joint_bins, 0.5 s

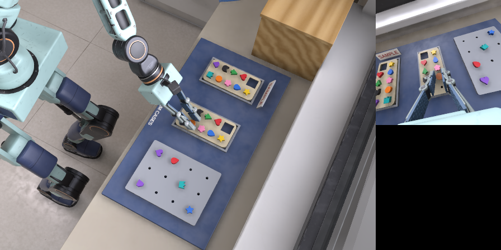R joints -64 38 -56 134 136 17 78, 529 68 56, 60 -8 -79, -14 -99 0, 19. Torso joints 299. Camera 672 -401 1098, -13 39 -91, 94 35 2

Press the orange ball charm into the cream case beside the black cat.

129 133 128 128 131 133 127 0 128
